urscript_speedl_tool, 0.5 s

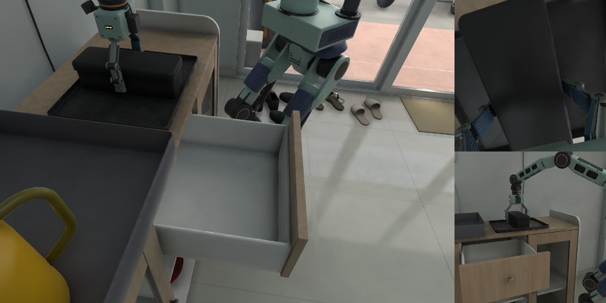R -249 426 695, 1 100 0, 14 0 99, 126. Camera 1258, 3 72 70, 100 -4 0

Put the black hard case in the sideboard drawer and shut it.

speedl(in_tool([0.000, 0.001, 0.011, 0.00, 0.00, 0.00]), a=5)
rq_move(96)
